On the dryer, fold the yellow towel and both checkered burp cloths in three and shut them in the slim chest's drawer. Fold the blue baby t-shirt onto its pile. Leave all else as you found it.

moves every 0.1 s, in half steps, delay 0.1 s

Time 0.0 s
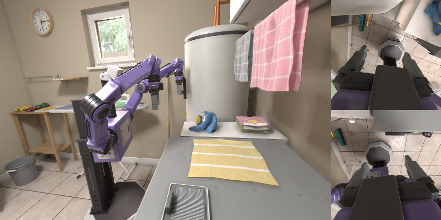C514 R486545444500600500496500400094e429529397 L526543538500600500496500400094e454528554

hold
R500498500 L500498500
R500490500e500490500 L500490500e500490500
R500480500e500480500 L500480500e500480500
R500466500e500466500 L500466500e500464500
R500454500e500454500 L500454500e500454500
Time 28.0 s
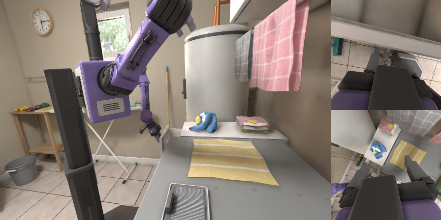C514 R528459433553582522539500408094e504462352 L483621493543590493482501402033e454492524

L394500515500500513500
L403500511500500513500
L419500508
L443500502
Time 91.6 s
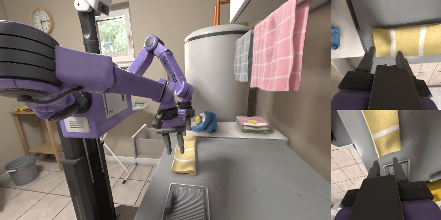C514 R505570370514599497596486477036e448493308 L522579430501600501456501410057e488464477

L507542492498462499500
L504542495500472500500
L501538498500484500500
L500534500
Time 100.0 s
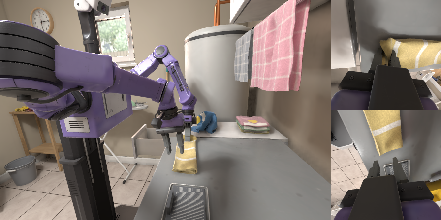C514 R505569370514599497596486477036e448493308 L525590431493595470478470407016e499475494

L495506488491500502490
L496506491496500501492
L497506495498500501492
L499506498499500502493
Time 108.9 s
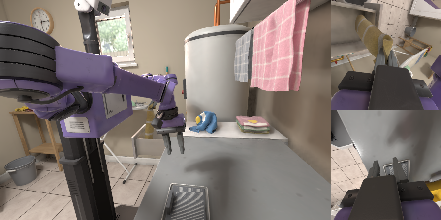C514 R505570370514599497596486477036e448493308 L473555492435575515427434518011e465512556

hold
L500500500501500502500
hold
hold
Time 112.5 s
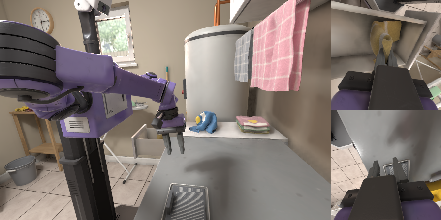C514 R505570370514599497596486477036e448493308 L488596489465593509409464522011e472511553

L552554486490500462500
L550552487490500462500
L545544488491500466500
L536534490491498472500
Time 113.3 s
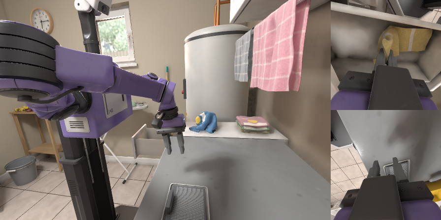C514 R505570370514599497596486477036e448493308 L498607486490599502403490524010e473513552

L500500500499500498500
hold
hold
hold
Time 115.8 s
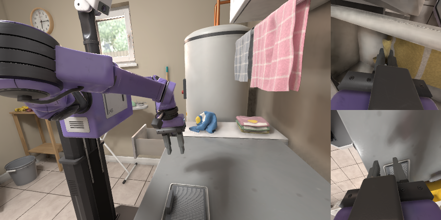C514 R505570370514599497596486477036e448493308 L515624481542590490412543521010e479519549

hold
L500500500501500498516
L500498500
L500498500500500500517
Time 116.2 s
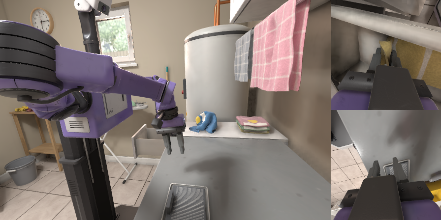C514 R505570370514599497596486477036e448493308 L515624481543590490413544521040e479519549

L500494500
L500494500500500500512
L500492500
L498490501499500502500
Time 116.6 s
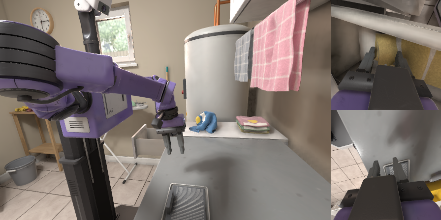C514 R505570370514599497596486477036e448493308 L515623481542590490413544521054e478519549

L496482501
L493470502501500504500
L489460503501500504500
L486450504502500509500
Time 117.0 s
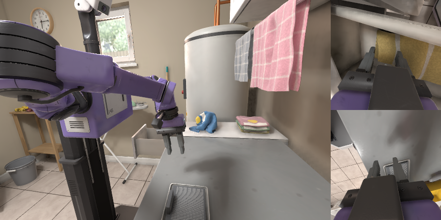C514 R505570370514599497596486477036e448493308 L514618482541591490412542521055e475518551

L482440505504500516500
L477432506507500525500
L474424505508500531500
L470416504508500536500
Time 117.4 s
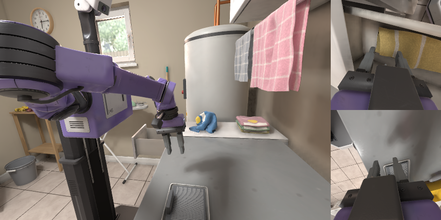C514 R505570370514599497596486477036e448493308 L511608483530595493407531522055e465519556

L467408505508500538500
L467402505508500538494
L467400505508502536500
L470400502509502534493
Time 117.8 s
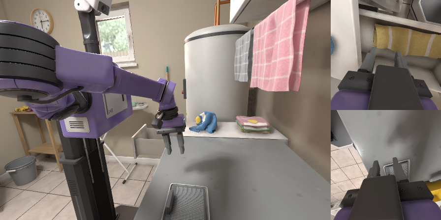C514 R505570370514599497596486476036e448493308 L507596483514599496404515523049e460521557

L473398500509502534500
L475398499509500532497
L480408498509500528500
L484424497506500523500
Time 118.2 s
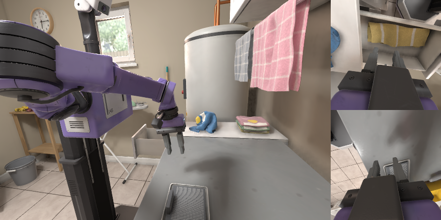C514 R505570370514599497596486477036e448493308 L503581483498600500403498524040e463517556

L490450497
L494472498504500509500
hold
hold
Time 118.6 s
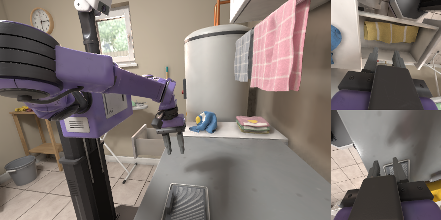C514 R505570370514599497596486477036e448493308 L501575483492600502403492524040e466514555

hold
hold
R508498494499500496500 L512494487497500495500
R518496489496500491500 L527490472497500489500
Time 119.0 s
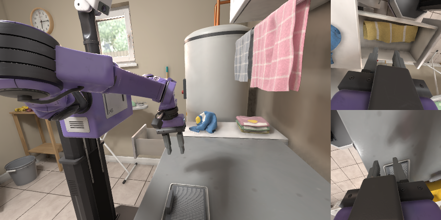C514 R506569370514599497596485477036e448493308 L502574482492600502403492524040e466513555

R535492481495500482500 L549480447495500480500
R546488472495500476500 L567474428493500473500e564438460
R553486468494500471500 L577468414491500468500
R556484464492500469500 L581468407489500466500
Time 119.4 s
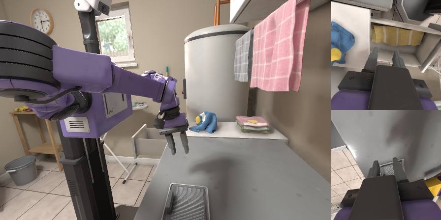C514 R511568367524597494594475477036e447493307 L510571474503600500403503524040e475505550

R556482464492500469500 L580466404490500464500
R556480464491500468500e485514487 L580468404490500464500
R556480464491500466500 L578468402490500464500
R554480464491500466500 L576470401490500464500
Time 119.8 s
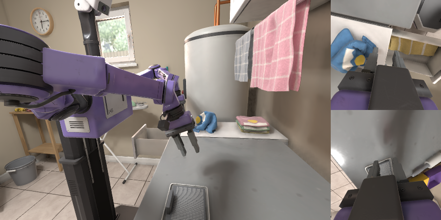C514 R521565361541591490588458479036e445495305 L523566459523597495405523523040e485496541

R554480464493500467500 L573470400488500461500
R552480463493500467500 L570472402488500461500e550470427
R553478461492500464500 L571472400487500459500e549476425
R553476459490500462500 L573472398488500455500e548480420
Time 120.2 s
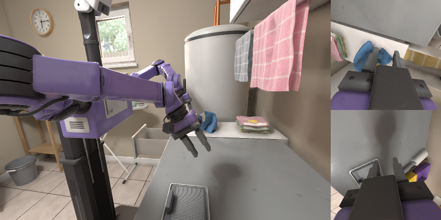C514 R528563356554583487581444480036e443497304 L533563446539592491411540521040e493490529

R556474458489500459500 L573474392487500452500e548482412
R557474454488500457500 L575476386487502450500e546486405
R557474454488500457500 L573476384485502450500e545492396
R558472452488500455500 L573476384485502450500e543500396
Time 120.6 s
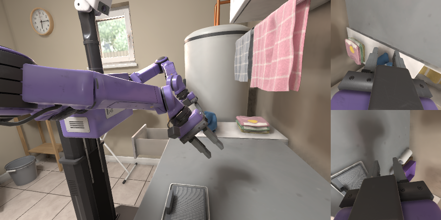C514 R537559350570569483567428484036e440500302 L544559430559579487423561519040e500487516

R555470454490498455500 L569476385485500450500e539506395
R551470454490498455500 L566474388485500450500e534512395
R546470457490500455500 L556474393485500450500e528518398
R538470461488500457500 L550472400486502448500e522522402
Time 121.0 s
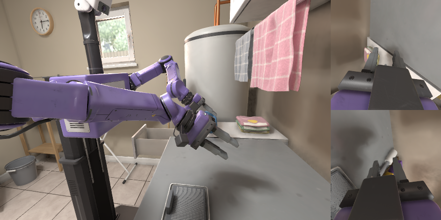C514 R545554342585548480547412488036e438504300 L555555412579559482443581514040e506488500

R531468465488500457500 L538472411488502449500e517524411
R522468473489500459500 L531472423487502450500
R513476483492500469500e498498499 L518476447490500464500
R507484492e508468509
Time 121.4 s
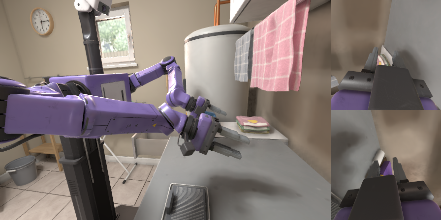C514 R549550338593530477529404493036e437507299 L560552401590538479463592509040e508491487

Re516440517
Re520424525
Re523412534
R501498498e527406543
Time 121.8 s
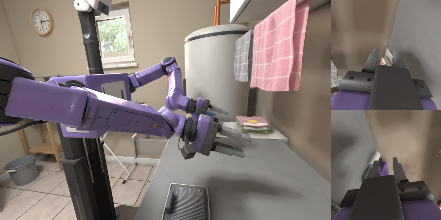C514 R549549338594527478526404493036e440498302 L560551400591536479465593508040e508492486

Re530400555
Re533398566
Re536398577 L500500500
R499496498498502499500e539400588
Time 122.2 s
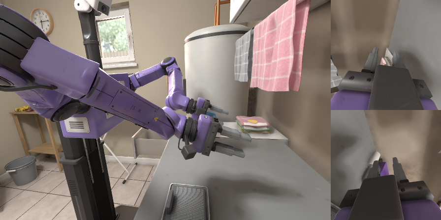C514 R549549338594527478526404493036e444483311 L560551400591536479465593508040e508492486

Re540404599
Re541412610
Re540420620
R501498498500500500500e540430626
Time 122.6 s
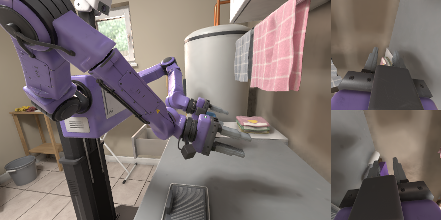C514 R549549338594527478526404494036e450470326 L560551400591536479465593508040e508492486

R501496498e538440634
Re537452638
Re536466642
R499490498496502491500e533484609 L501492490497500489500
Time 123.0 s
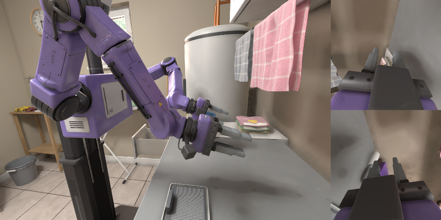C514 R549549338594527478526404494036e455462345 L560551400591536479465593508040e508492486

R500480494494502477500e530502569 L500482477495500476500
R498472491491500466500e528516525 L500472463492502462500
R498466487491500460500 L499466454490502455500
R496464486489500457500 L499462454489502453500
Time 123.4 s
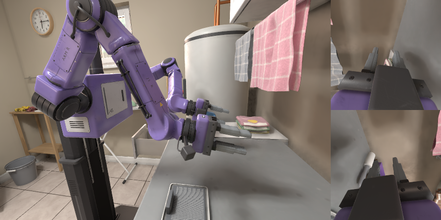C514 R549546337596514477513401497036e460463353 L560548396595521477479598505040e509494481

R496462486488500455500 L498460456487500452500
R495460488488500455500 L495458459487500450500
R495460488488500455503e523540457 L495456461487500450500
R495458490488500455500e525538472 L494454463487500450500
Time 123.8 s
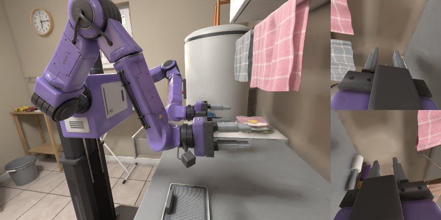C514 R549540335597491477491400502039e463468347 L560542389597496477504600499040e509498472

R494458492488500455500e530538484 L494452465487500450500
R493456494488500455500e525540478 L492452471487500450500
R493456496488500455500e522542473 L493452475487500450500e489522451
R492456498488500455500e517544463 L492450479487500450500e485512450
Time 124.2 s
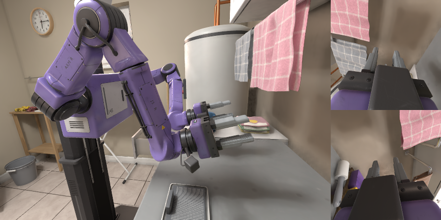C514 R548534334592468478469405507039e466473344 L560535385593470478529596493040e508503466

R490456497488500455500 L491448481489502451500e482504449
R490462497489500459500 L490452485490502455500e483504458
R490468497491500466500 L492460491492500462500
R494478500492500477500 L493472496493500475500
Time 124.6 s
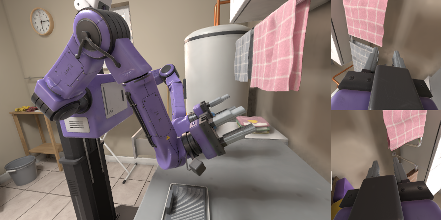C514 R547528333583448480449415512039e468479338 L558528382583448480550586488040e505504459

R496486501496500486500
hold
hold
hold
